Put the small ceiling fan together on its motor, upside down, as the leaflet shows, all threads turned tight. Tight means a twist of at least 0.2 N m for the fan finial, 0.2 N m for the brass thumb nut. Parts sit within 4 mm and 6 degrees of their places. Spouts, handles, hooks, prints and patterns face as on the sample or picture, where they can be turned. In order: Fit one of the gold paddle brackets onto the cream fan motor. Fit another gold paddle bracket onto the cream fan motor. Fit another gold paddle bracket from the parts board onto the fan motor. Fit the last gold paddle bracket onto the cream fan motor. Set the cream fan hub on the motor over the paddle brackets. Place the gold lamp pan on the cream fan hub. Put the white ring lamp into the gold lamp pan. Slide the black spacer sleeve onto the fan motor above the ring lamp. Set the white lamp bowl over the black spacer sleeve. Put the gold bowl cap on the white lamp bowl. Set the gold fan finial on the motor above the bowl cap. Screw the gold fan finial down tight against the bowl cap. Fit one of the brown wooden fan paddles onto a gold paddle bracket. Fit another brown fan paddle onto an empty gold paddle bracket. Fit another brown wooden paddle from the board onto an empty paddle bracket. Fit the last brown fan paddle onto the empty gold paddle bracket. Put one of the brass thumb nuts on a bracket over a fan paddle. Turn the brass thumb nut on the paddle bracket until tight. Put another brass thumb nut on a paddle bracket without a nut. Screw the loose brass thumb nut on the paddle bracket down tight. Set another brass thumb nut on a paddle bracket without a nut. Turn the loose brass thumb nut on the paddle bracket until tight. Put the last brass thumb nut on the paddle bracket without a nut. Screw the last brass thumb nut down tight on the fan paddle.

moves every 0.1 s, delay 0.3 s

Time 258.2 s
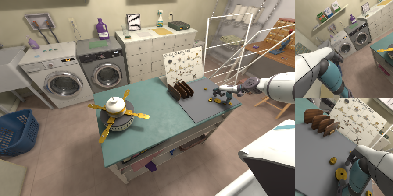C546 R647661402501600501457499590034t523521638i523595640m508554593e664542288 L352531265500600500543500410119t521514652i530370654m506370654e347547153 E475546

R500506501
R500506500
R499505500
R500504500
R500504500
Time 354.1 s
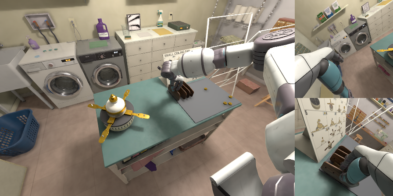C546 R558649419501600500589500546002t521546654i534569655m509568655e614540346 L352531265500600500543500410119t521514652i530370654m506370654e347547153 E475546

R500499500i498492497
R500495500e500495500
R500489500i499491497m499491496e502492499
R500481500
R500475499
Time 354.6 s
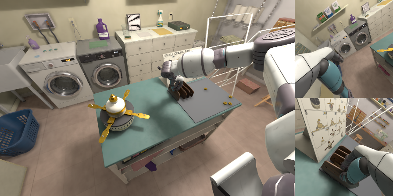C546 R558649419501600499589500546000t522548653i533570654m509568655e613540346 L352531265500600500543500410119t521514652i530370654m506370654e347547153 E475546

R500469500
R500467500
R500466500e506486495
R500470500
R500477501
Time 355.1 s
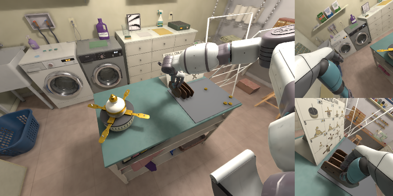C546 R558639419500600500589500546000t522548653i534569654m509568655e616536344 L352531265500600500543500410119t521514652i530370654m506370654e347547153 E475546

R500487500
R500493500
hold
hold
R499498500499499501500
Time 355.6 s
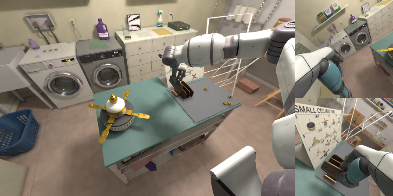C546 R558626419500600500589500546000t522548653i534569654m509568655e619532343 L352531265500600500543500410119t521514652i530370654m506370654e347547153 E475546

R498496499498498503500
R497495495496495507500
R494496490493492513500
R486497481489487519500
R478499471485484523500e525503481
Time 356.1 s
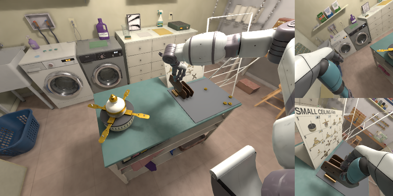C546 R557624419498600498588503548000t522548653i534569654m509568655e620531342 L352531265500600500543500410119t521514652i530370654m506370654e347547153 E475546

R468502462482482525500e522504483
R461504457480482525500e514507489
R458506454478482523500e506509496
R457507453478483521500e498509502
R457511453477483519500e490511509
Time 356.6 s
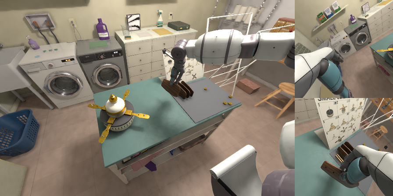C546 R545624404468590471566543562000t522548653i534569654m509568655e630532334 L352531265500600500543500410119t521514652i530370654m506370654e346547153 E475546

R456511453476483519500e483512514
R456514453473482517500
R456515454472482516500
R459517459471482514500t501516494
R465518466472483512500e454530526
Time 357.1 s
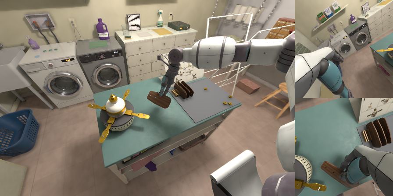C546 R523627379458557430527582551000t522548653i534569654m509568655e628537336 L352531265500600500543500410119t521514652i530370654m506370654e347547153 E475546

R475517477476486509500e457527522
R485515486482490507500e465523516
R494515493489494504500
R498513497
R500513499
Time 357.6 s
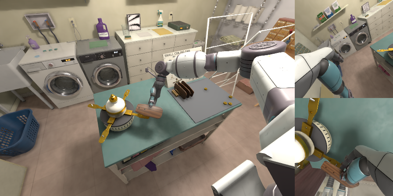C546 R508633361475512404499599513000t521548653i534569654m509568655e609550348 L352531265500600500543500410119t521514652i530370654m506370654e347547152 E475546

R500512499
R500507500500500500500
hold
hold
hold
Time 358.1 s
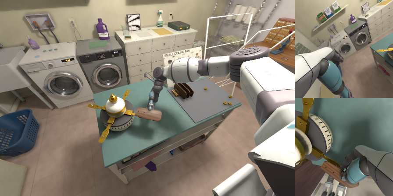C546 R506639360478505403496600506000t521548653i534569654m509568655e602556351 L352531265500600500543500410119t521514652i530370654m506370654e347547153 E475546

hold
R499502499
R499504499499500499500
R499506499
R500506499499500500500
R500506500
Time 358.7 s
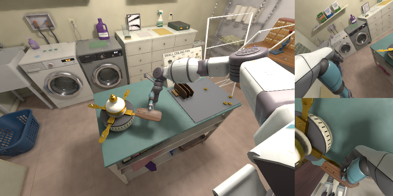C546 R506640359478505403496600506000t521548653i534569654m509568655e602557351 L352531265500600500543500410119t521514652i530370654m506370654e347547153 E475546

R500506500
R500506500
R500506500
R500506500
R500506500
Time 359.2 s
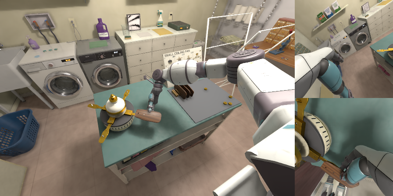C546 R506643359478504402496600505000t521548653i534569654m509568655e600559351 L352531265500600500543500410119t521514652i530370654m506370654e347547153 E475546

R501506500
R500505500
hold
hold
hold
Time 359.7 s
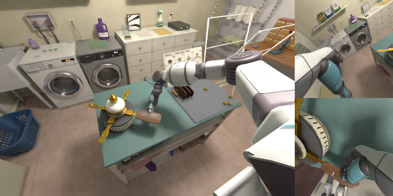C546 R507646359478504402496600505000t521548653i534569654m509568655e599560351 L352531265500600500543500410119t521514652i530370654m506370654e347547153 E475546

Rt500508497i499496498m500496498
Rt500499500i500499500m500499500
Ri500501500m500501500
R500499500i500501500
Rt500500499i500501500m500501500
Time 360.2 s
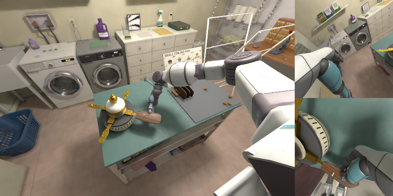C546 R506647359478504402496600505000t521547653i534569654m509568655e599561351 L352531265500600500543500410119t521514652i530370654m506370654e347547153 E475546

Rt500499500i500502500m500501500
Rt500495500i500505500m500506500
Rt500494500i500507500m500508499
Rt500495500i500505500m500506499
Rt500498500i500501500m500502500
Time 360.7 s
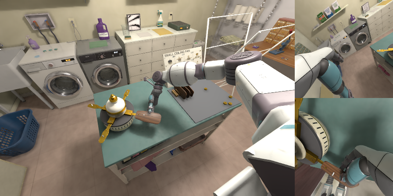C546 R506646359478504402496600505005t521545653i534571654m509570655e599561351 L352531265500600500543500410119t521514652i530370654m506370654e347547153 E475546

hold
hold
R501500504
R502501510
R504501518e491499504
R505501524e488499505
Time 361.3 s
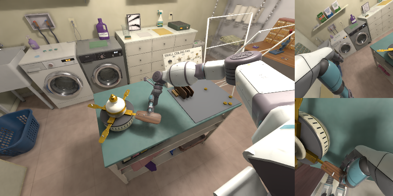C546 R506646359478504402496600505015t521540653i534575654m509576655e599561351 L352531265500600500543500410119t521514652i530370654m506370654e347547153 E475546

R506499526
R506499522502501499500
R509497518506504498500
R515494517513508496500
R528491522520513493500
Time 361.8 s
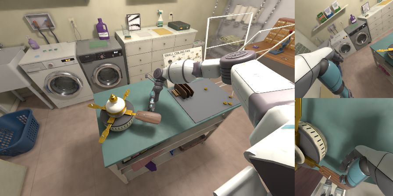C546 R509646369478504402496600505015t521540653i534575654m509576655e595561353 L352531265500600500543500410119t521514652i530370654m506370654e347547152 E475546

R542487530525517491500e555464477
R553487537527518489500e556464473
R557487539526518487500e550470472
R558490539523517486500e542479473
R557488541521516485500e535482475
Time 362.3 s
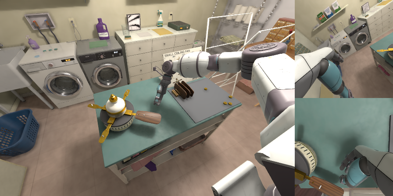C546 R521644382462535414511594533015t521540653i534575654m509576655e610551348 L352531265500600500543500410119t521514652i530370654m506370654e347547153 E475546

R557490540520515484500e527486479
R557492539519515483500e521491483
R556491540519515482500e516491486
R556493539518516481500e509493492
R554495539518517478500e502494498
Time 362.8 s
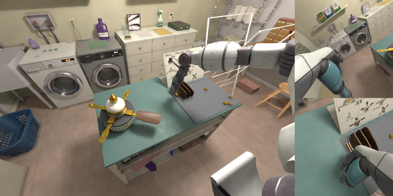C546 R551640403456573448545568557015t521540653i534575654m509576655e630540335 L352531265500600500543500410119t521514652i530370654m506370654e347547153 E475546

R553495540518518475500e494495505
R546499534516518474500e486497512
R534501527514517475500e480498517
R521505517510513480500
R510507509506509486500
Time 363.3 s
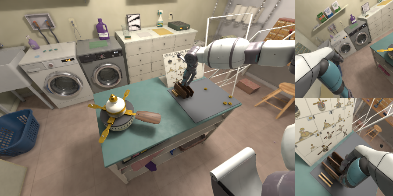C546 R579637425477596485580528554015t521540653i534575654m509576655e634536331 L352531265500600500543500410119t521514652i530370654m506370654e346547153 E475546

R504508504503505491500e489506508
R501510501e494511505
R500510499
R500507499
hold
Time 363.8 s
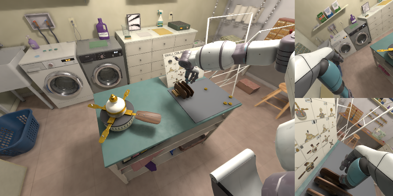C546 R588640432500600500591500541015t521540653i534575654m509576655e627537337 L352531265500600500543500410119t521514652i530370654m506370654e347547153 E475546

hold
hold
hold
Rt500501500i500499500m500499500
R500502500
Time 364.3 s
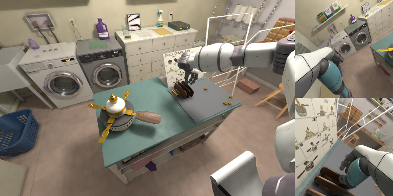C546 R588642432501600500591499541015t521540653i534575654m509576655e626539338 L352531265500600500543500410119t521514652i530370654m506370654e347547153 E475546

R500504500501501500500
R500505500
R500505500500500500500
R500505500
R501506500
R501506500
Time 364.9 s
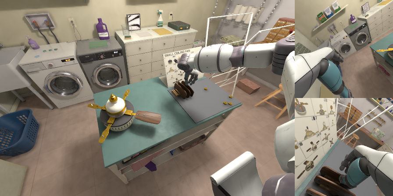C546 R588643432501600500592499540013t521541653i534574654m509575655e626540338 L352531265500600500543500410119t521514652i530370654m506370654e347547153 E475546

R500506500
R500505500
R500505500
R500504500
R500504500
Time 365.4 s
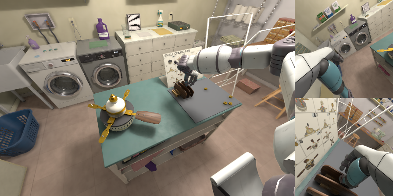C546 R588646432501600500592499540013t521541653i534574654m509575655e625541338 L352531265500600500543500410119t521514652i530370654m506370654e347547153 E475546

R500504500
R500503500
hold
hold
R500501500t500502500i500499500m500498500
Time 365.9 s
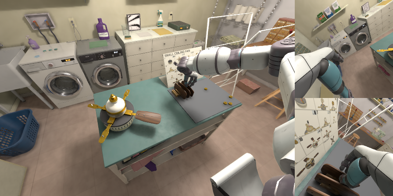C546 R589648432501600500592499540013t521541653i534574654m509575655e625542339 L352531265500600500543500410119t521514652i530370654m506370654e347547153 E475546

Rt500505500i500496500m500495500
Rm500494500
Rt500505500i500495500m500494500
Rt500504500i500495500m500494500
Rt500499500i500495500m500499499
Rt500501500m500498499
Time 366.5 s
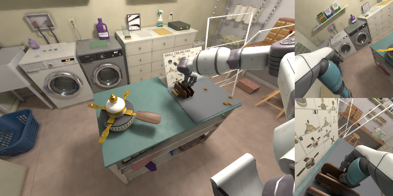C546 R589649432501600500592499540005t521545653i534571654m509570655e624542339 L352531265500600500543500410119t521514652i530370654m506370654e347547152 E475546

R500500500t501508498i499498499m500496498
Rt502516495i498497498m500493497
Rt502520493i498494497m499492496
Ri498493497
R498500499i498492497m499491496
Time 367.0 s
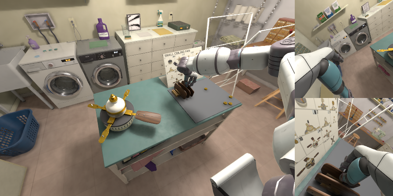C546 R589648432501600500592499540001t521545654i534567655m509567655e624542339 L352531265500600500543500410119t521514652i530370654m506370654e347547153 E475546

R497499499
R497496499
R499492500
R500484500
R500476500e506490495
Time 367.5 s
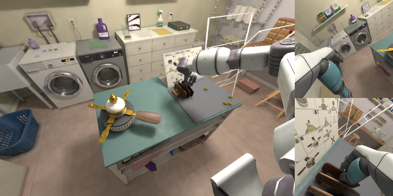C546 R588648431501600500592499540000t521547653i533568654m509567655e624542339 L352531265500600500543500410119t521514652i530370654m506370654e347547153 E475546

R500469500e507488494
R500467500e507488494
R500467499e507489494
R500469500
R500474500
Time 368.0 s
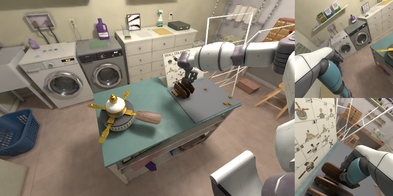C546 R588638432501600500592499540000t521547653i533568654m509567655e626539338 L352531265500600500543500410119t521514652i530370654m506370654e347547153 E475546

R501484500
R500492500
hold
R500500500
hold
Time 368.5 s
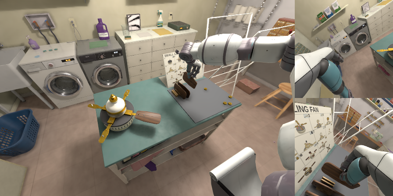C546 R588626432501600500592499540000t521547653i533568654m509567655e629535335 L352531265500600500543500410119t521514652i530370654m506370654e347547153 E475546

hold
R498497500499501502500
R496495500498502504500
R487494498496504510500
R476496496494507517500
R459498493493509523500e495501505
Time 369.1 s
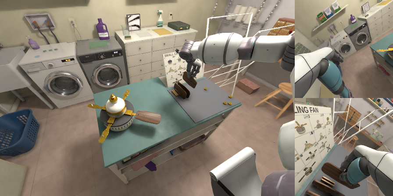C546 R587625432499600499592501539000t521547653i533568654m509567655e629535335 L352531265500600500543500410119t521514652i530370654m506370654e347547153 E475546

R445501491493510525500e492501507
R435502490493510525500e490503508
R432503489494509524500e489506509
R431505488495509523500e489507508
R431507487496509522500e490508507
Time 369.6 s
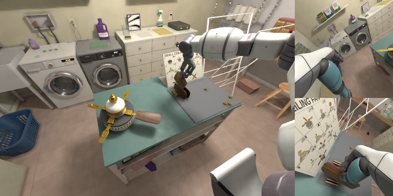C546 R567624428466594492590535525000t521547653i533568654m509567655e628535336 L352531265500600500543500410119t521514652i530370654m506370654e347547153 E475546

R431506487498509522500e492509506
R431508486498508522500e492512506
R431509486499508522500e492514506
R430508487500508523500e491515506
R430512486500509523500e490518506
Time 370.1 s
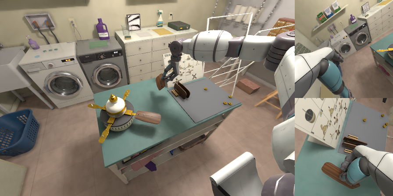C546 R531626422433574494573568509000t521547653i533568654m509567655e622538341 L352531265500600500543500410119t521514652i530370654m506370654e347547153 E475546

R430512485501509524500e490521505
R432514486502510526500e490525504
R436516485503510527500t501518494i499493498e490529503
R450517488503510526500e493530500
R464516491504509523500e496528498
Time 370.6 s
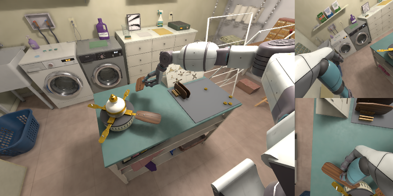C546 R494629416410542506542591501000t521547653i533568654m509567655e617546344 L352531265500600500543500410119t521514652i530370654m506370654e347547153 E475546

R481516495503507516500
R492517496502504508500
R498514499
R500514499501500501500
R500508500
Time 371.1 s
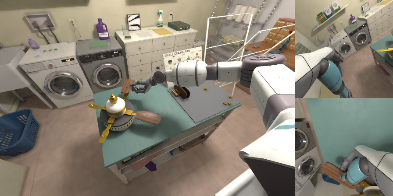C546 R474636413402507521508600502000t521548653i533568655m509567655e613560345 L352531265500600500543500410119t521514652i530370654m506370654e347547153 E475546

hold
hold
hold
hold
R500501500500501500500
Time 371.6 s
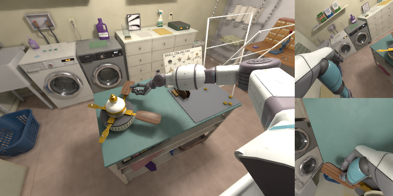C546 R474640413402506521506600503000t521548653i533568655m509567655e612563344 L352531265500600500543500410119t521514652i530370654m506370654e347547153 E475546

R500503499500502500500
R500505499500502500500
R500506499
R500506500500501500500
R500506500
R500506500
